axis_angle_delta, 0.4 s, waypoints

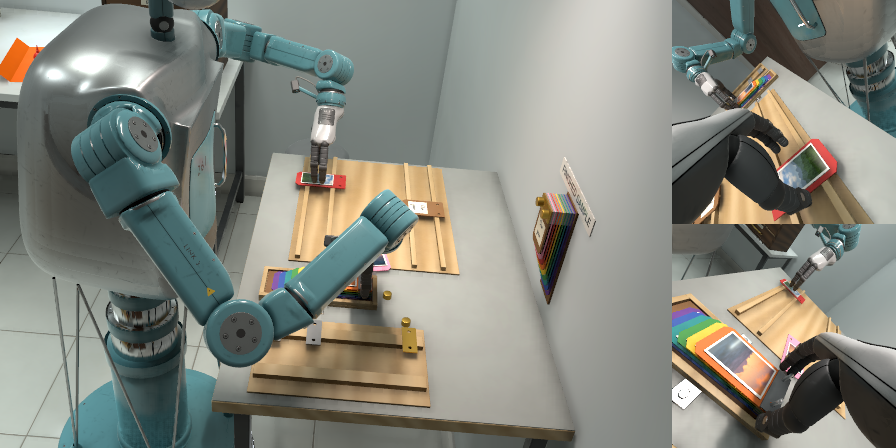R 447 -102 38, 0 0 -100, -3 100 0, 64, tips 15 7 125, 21 86 125, 4 86 125. L 337 263 41, 0 0 -100, -1 100 0, 64, tips 15 -7 124, 21 -87 125, 4 -87 125. Base. Camera 390 -1080 808, 0 83 -56, 100 5 7

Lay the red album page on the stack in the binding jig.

right position: -0.3 -0.6 3.1; gripper: 6.5; thumb: 0.0 0.0 0.0; index: 0.0 0.1 0.0; middle: 0.0 0.1 0.0
left gripper: 6.5; thumb: 0.0 0.0 0.0; index: 0.0 0.1 0.0; middle: 0.0 0.0 0.0
